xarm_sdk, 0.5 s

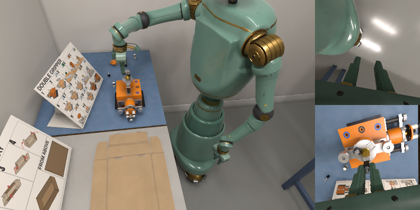R 521 -169 1014, 0 0 -100, 29 96 0, 11. L 74 283 483, 0 0 -100, 2 100 0, 30. Base. Camera 729 688 1638, -31 -63 -71, -91 41 3
right.set_servo_cartesian([520.8, -169.4, 1013.7, 179.7, 0.0, 163.4])
right.set_gripper_position(84)
left.set_servo_cartesian([73.6, 282.7, 482.6, 179.9, -0.2, 179.1])
left.set_gripper_position(228)
base.move(0.0, 0.0, 0.0)

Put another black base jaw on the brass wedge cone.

right.set_servo_cartesian([521.0, -169.3, 1007.8, 179.6, 0.4, 163.4])
right.set_gripper_position(0)
left.set_servo_cartesian([73.6, 282.3, 482.8, 179.9, -0.1, 179.1])
base.move(-0.1, 0.2, 0.0)
